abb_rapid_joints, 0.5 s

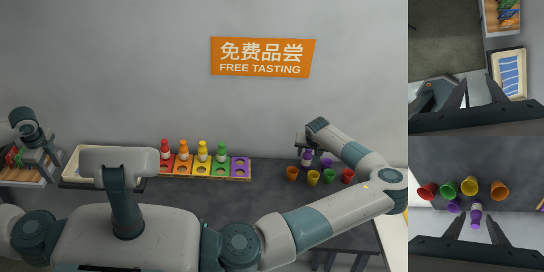R joints 102 67 -110 95 -107 58 -136, 704 -527 92, 49 -9 -87, 18 98 0, 60. L joints 98 79 -78 133 96 -97 -36, 438 399 189, 18 0 -98, 98 -1 18, 59. Torso joints 623. Base. Camera -409 -211 1076, 77 7 -63, 9 -100 -1
T_ROB_R: MoveAbsJ [102.2,67.3,-109.8,94.8,-106.5,58.1,-136.0], vmax, fine, tool0;
T_ROB_R: g_MoveTo 60.0;
T_ROB_L: MoveAbsJ [98.1,78.8,-78.3,133.5,96.3,-97.2,-35.7], vmax, fine, tool0;
T_ROB_L: g_MoveTo 59.0;
Set_torso [622.8];
Set_base [0.0,0.0,0.0];

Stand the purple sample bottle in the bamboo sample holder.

T_ROB_R: MoveAbsJ [100.0,65.9,-110.0,92.5,-107.2,55.7,-136.0], vmax, fine, tool0;
